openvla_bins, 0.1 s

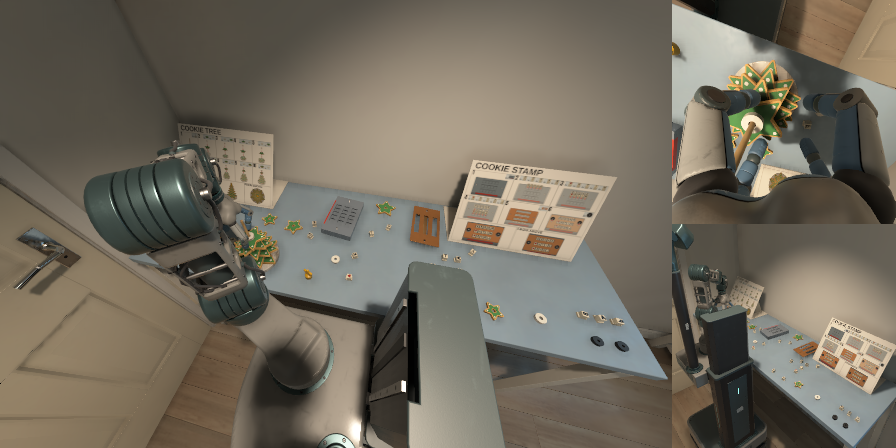R -323 36 711, 0 65 76, -78 -48 41, 81, tips 0 -54 157, 46 0 157, 0 47 157, -49 0 157. Base. Head -78 50. Camera 703, 0 -64 -77

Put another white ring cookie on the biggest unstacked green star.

138 123 124 128 128 128 163 128 125 128 132 128 128 128 132 128 124 128 128 128 128 128 128 128
